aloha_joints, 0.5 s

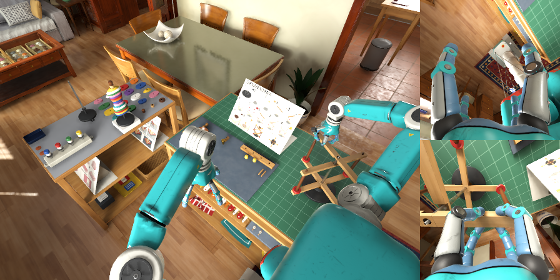R joints 43 123 -74 101 -65 62 -119, 245 -656 280, -2 -2 -100, 26 -97 1, 31, tips 0 -21 122, 22 0 122, 0 22 122, -23 0 122. L joints 111 24 -65 74 -71 105 -13, 418 -12 493, 1 0 -100, 0 -100 0, 126, tips 0 73 123, 73 0 123, 0 -73 123, -73 0 123. Torso joints 556. Base. Camera 148 231 1133, 45 -48 -76, -74 -67 -2
[1.935, 0.427, -1.128, 1.291, -1.248, 1.825, -0.228, 1.00, 0.000, 0.073, 0.123, 0.073, 0.000, 0.123, 0.000, -0.073, 0.123, -0.073, 0.000, 0.123, 0.746, 2.138, -1.285, 1.758, -1.139, 1.088, -2.069, 0.24, 0.000, -0.021, 0.122, 0.022, 0.000, 0.122, 0.000, 0.022, 0.122, -0.023, 0.000, 0.122, 0.556, 0.000, 0.000, 0.000]

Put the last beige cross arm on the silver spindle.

[1.934, 0.427, -1.128, 1.292, -1.248, 1.825, -0.229, 1.00, 0.000, 0.073, 0.123, 0.073, 0.000, 0.123, 0.000, -0.073, 0.123, -0.073, 0.000, 0.123, 0.732, 2.118, -1.299, 1.759, -1.150, 1.057, -2.061, 0.12, 0.000, -0.003, 0.113, -0.007, 0.003, 0.105, 0.000, -0.008, 0.104, 0.007, 0.003, 0.105, 0.556, 0.000, 0.000, 0.000]
